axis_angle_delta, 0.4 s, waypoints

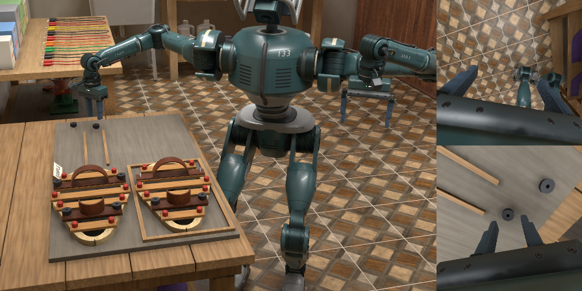R 84 -667 70, 0 -1 -100, -30 -95 0, 42. L 380 342 274, 0 0 -100, 0 -100 0, 110. Base. Camera 1920 356 855, -88 -25 -41, -28 96 0

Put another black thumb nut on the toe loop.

right position: 0.2 0.0 -4.0; rotation: 0.03 -0.03 1.00 0.5
left position: 0.0 0.0 0.0
base: 0.0 0.0 0.0
